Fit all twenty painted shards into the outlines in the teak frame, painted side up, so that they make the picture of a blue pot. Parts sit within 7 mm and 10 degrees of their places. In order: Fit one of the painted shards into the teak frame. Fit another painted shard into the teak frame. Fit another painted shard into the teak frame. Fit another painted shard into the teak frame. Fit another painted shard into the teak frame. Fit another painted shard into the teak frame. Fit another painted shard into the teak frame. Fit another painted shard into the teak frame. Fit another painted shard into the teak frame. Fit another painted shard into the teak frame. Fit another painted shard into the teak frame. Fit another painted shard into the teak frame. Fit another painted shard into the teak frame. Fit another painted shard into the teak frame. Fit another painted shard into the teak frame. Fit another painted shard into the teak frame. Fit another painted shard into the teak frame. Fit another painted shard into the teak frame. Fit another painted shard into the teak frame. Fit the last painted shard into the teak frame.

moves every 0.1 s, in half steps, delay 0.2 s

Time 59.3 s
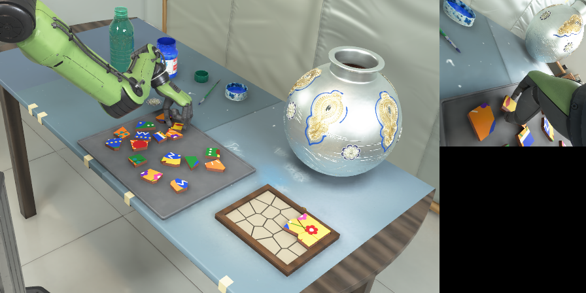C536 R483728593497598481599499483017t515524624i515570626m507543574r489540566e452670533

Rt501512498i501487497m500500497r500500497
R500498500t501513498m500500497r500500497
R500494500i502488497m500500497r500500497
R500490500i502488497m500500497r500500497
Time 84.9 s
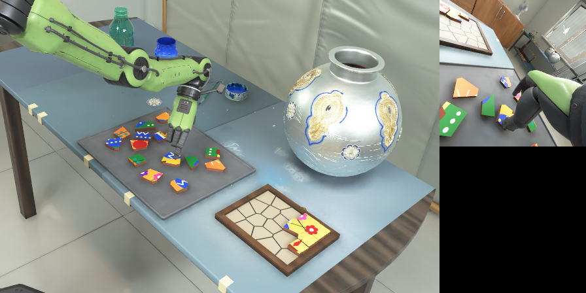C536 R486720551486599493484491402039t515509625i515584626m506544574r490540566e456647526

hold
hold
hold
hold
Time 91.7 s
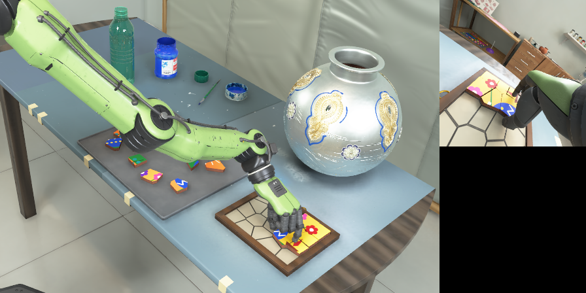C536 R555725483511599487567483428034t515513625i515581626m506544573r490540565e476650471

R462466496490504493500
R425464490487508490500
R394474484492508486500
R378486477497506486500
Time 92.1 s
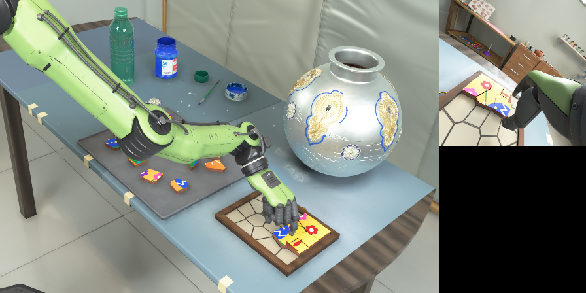C536 R550719483515597482565476428038t515510625i515583626m506544574r490540566e475650465

R370498474504506487500
R370502474511506489500
R373508474520506492500
R371514473525508494500
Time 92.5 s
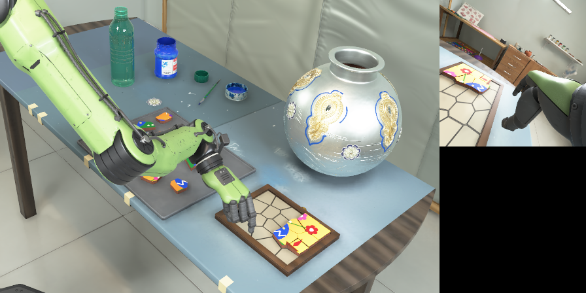C536 R522716477525595482558470424039t515510624i515584626m506544574r490540566e467649442

R370518472530512499500
R377520473533516501500
R398518477530516501500
R425514484523514503500
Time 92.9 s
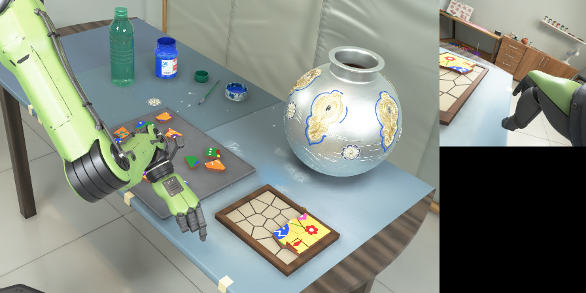C536 R499718472528596497553483417039t515510624i515584626m506544574r490540566e460647431

R459510493511508503500
R484506499504504501500
hold
hold
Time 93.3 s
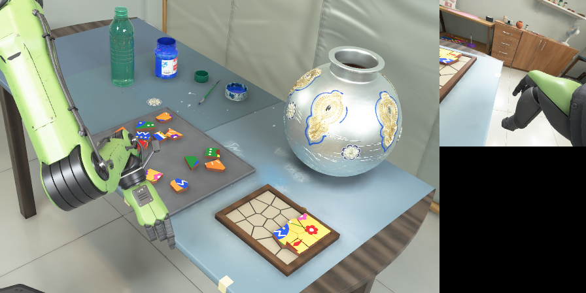C536 R486720469527596508546495411039t515510624i515584626m506544574r490540566e452645422

hold
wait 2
R500502500
hold
hold
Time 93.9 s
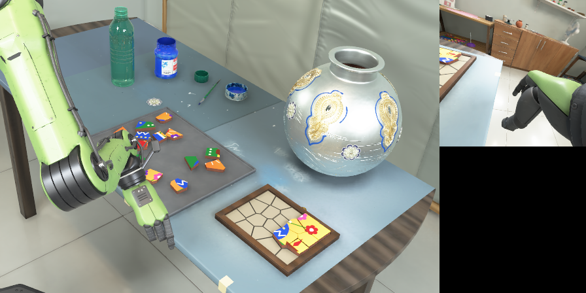C536 R486721469527596509545495411039t515510624i515584626m506544574r490540566e452645422

hold
B500500503
B500500513
B500500528
B500500542
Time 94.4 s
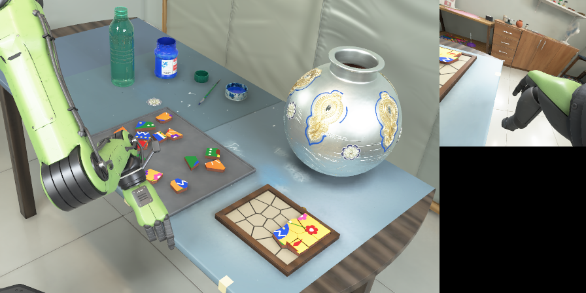C536 R486721469526596509546495411039t515510624i515584626m506544574r490540566e452646422

R499498504 B500500554
B500500563
B500500570
B500500573
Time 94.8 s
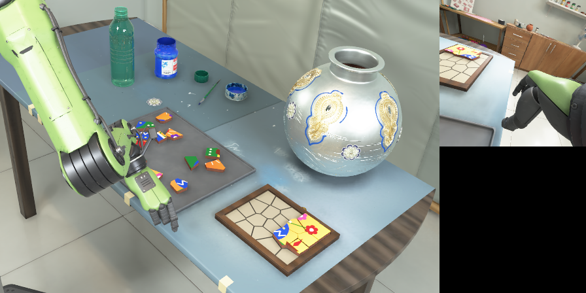C536 R485721485525596512557496418039t515510624i515584626m506544574r490540566e457646432

B500500574
B500500573
R500500500500498500500 B500500568
B500500561
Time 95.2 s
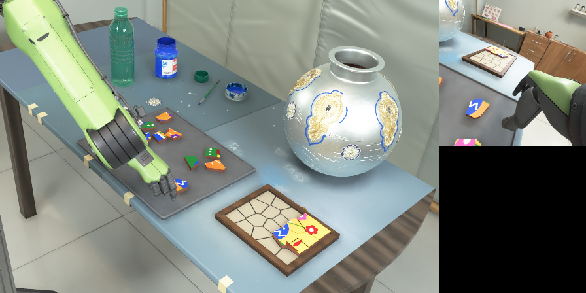C536 R479721514521596518575495435039t515510624i515584626m506544574r490540566e465646458

R500500500500500500500 B500500551
B500500539
B500500525
R500500497 B500500511
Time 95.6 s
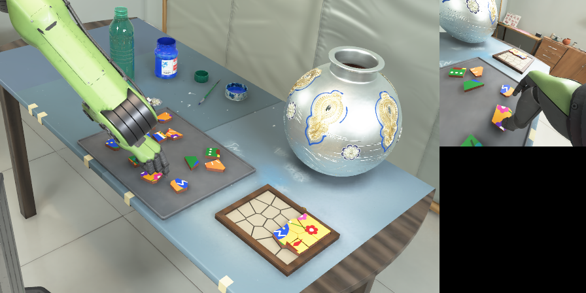C536 R472721530518596521584495447039t515510624i515584626m506544574r490540566e467646471

R501500496
hold
hold
hold
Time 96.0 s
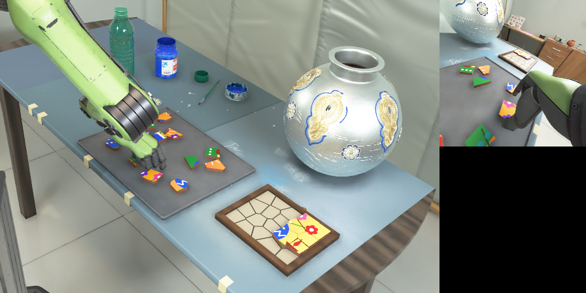C536 R470721532518596521586495449039t515510624i515584626m506544574r490540566e467645475

R501522496500500503500
R503542494499502507500t500503500i500497500
R503538494t501504500i501497500
R501524499500500503500t500503500
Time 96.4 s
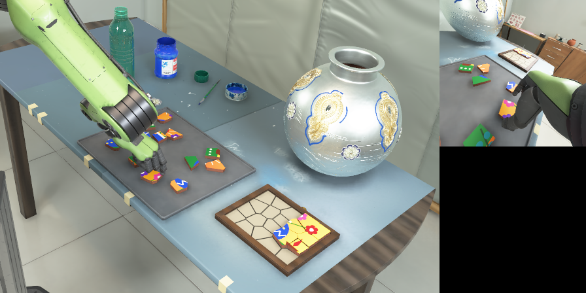C536 R471724532516596521586497449039t515510624i515584626m506544574r490540566e466646475

R500512500500500503500t500510500i500491500
Rt500502500i500497500
Rt500507499i500492499m500500498r500500498
R500500500t501510498i501490498m500500497r500500497
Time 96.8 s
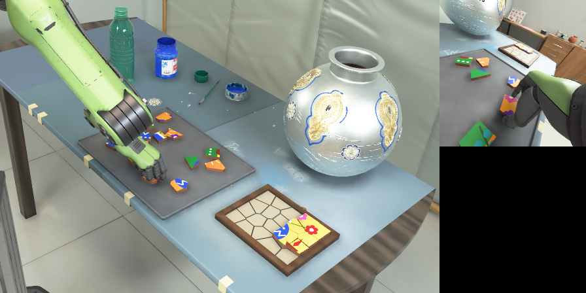C536 R471729532514597521586499449029t515517625i515577626m506544574r490540566e464648474

Rt501511498i501489498m500500497
Rt500513498i501487498m500500497r500500497
Rm500500497r500500497
Rm500500497
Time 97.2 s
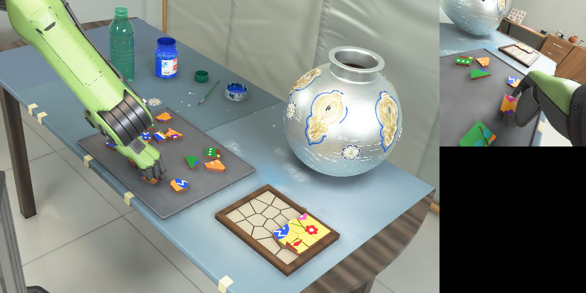C536 R471729532514597521586499449027t515518624i515576625m506544571r490540563e464648474

Rt501513498m500500497r500500497
hold
Rm500500497r500501497
hold
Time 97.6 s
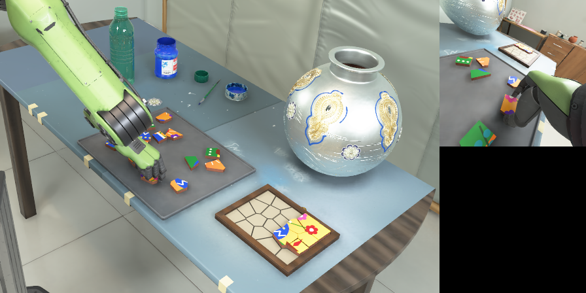C536 R471729532514597521586499449027t515518624i515575625m506544567r490540559e464648474

Rm500500497
Rm500501498r500501499
R500496500
R500492500499500499500
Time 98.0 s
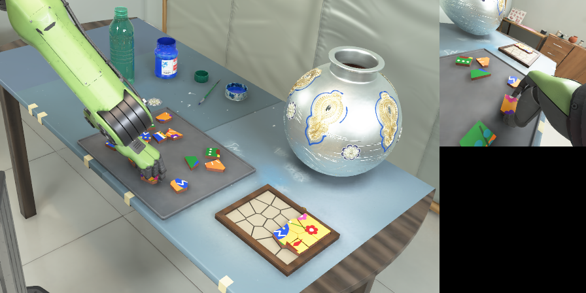C536 R471729532514597521586499449027t515518624i515575625m506544564r490541557e464648474

R497486500500500497500r500501499
R497478500
R508468506499498493500
R525456517496494487500
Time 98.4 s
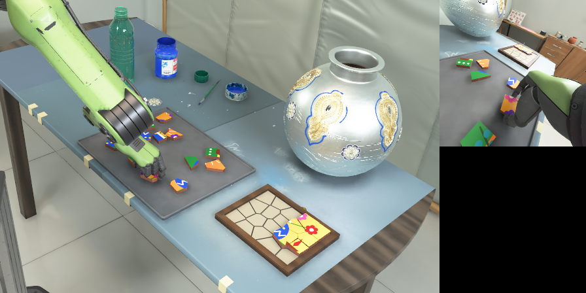C536 R471727532515597521586498449027t515518624i515575625m506545563r490542556e464648474

R544458533492492483500
R559472542487494482500
R562486542487496484500
R551494534492498489500
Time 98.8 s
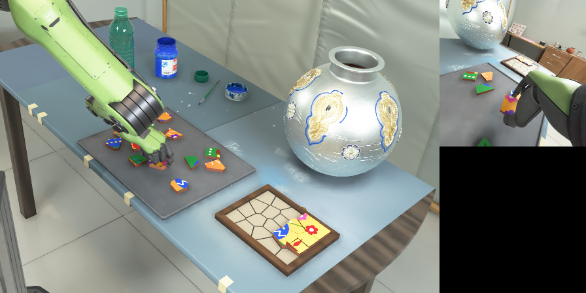C536 R478719536524596517587487453027t515518624i515575625m506545563r490543556e469644478

R533498521496500493500
R514498509497500497500
hold
R500498500
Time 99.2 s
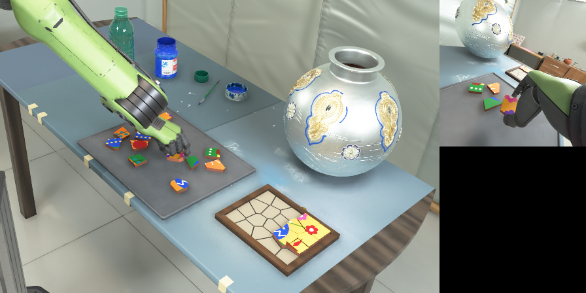C536 R487718542531594512586478455027t515518624i515575625m506545563r490543556e470645486

hold
B500500496
B500500485
B500500467
R500500497 B500500451
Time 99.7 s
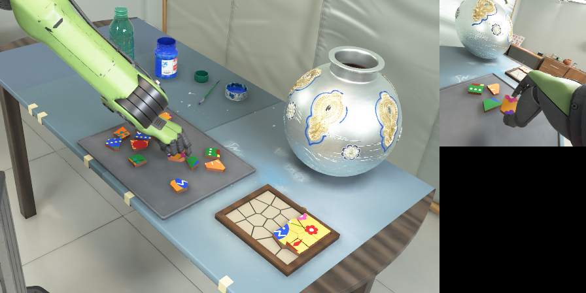C536 R488718542531594512586477454027t515518624i515575625m506545563r490543556e470645486

B500500439
R500500497 B500500433
B500500431
B500500435
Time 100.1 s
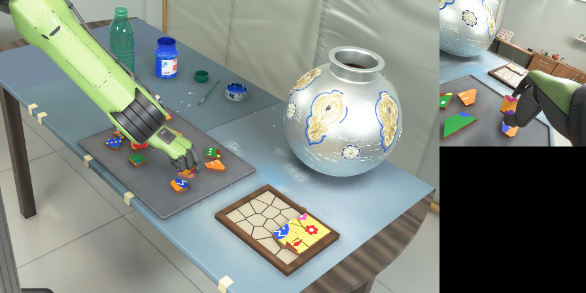C536 R496718523532594507578477442027t515518624i515575625m506545563r490543556e471645473

B500500443
B500500456
B500500471
B500500488
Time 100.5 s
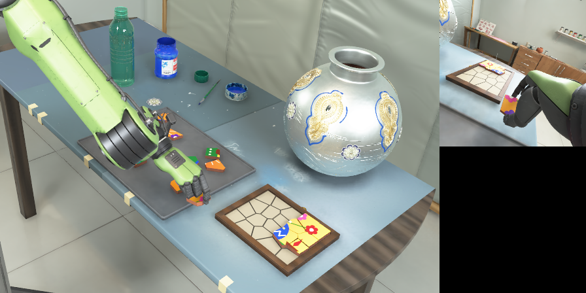C536 R503718496533594500565477428027t515518624i515575625m506545563r490543556e468645449

R500498503
hold
hold
R500500500
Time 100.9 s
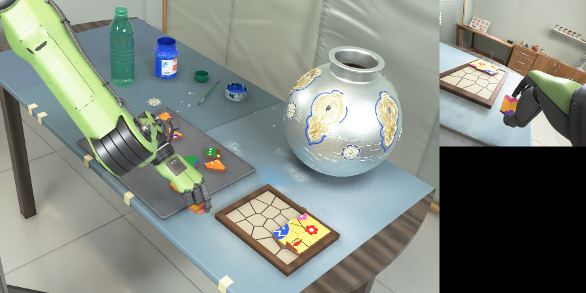C536 R504718493533594500564477426027t515518624i515575625m506545563r490543556e468645447

hold
hold
R523496506494500497500
R549492510492502494500
R579492517487504493500
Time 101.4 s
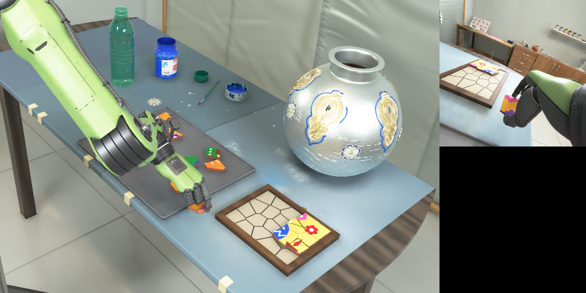C536 R504718494533594500564477426027t515518624i515575625m506545563r490543556e468645448

R602490520484506493500
R612490521486506494500
R613492520492508497500
R613498517497508500500
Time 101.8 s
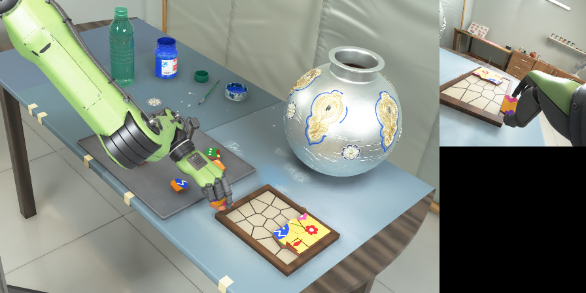C536 R523716497537592489560467427027t515518624i515575625m506545563r490543556e473647460

R615504516504506501500
R612508516511502503500
R606510513516498501500
R581508507516496501500
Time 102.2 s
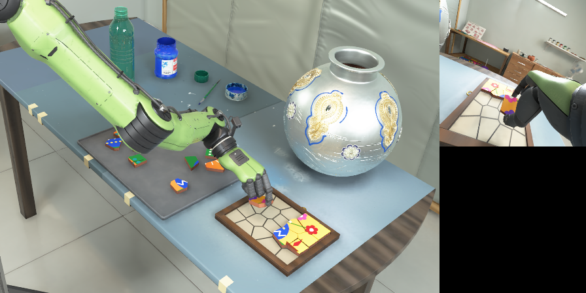C536 R544716501536592486556466425027t515518624i515575625m506545563r490543556e475648471

R554506506514496500500
R525504503
R508500500
hold
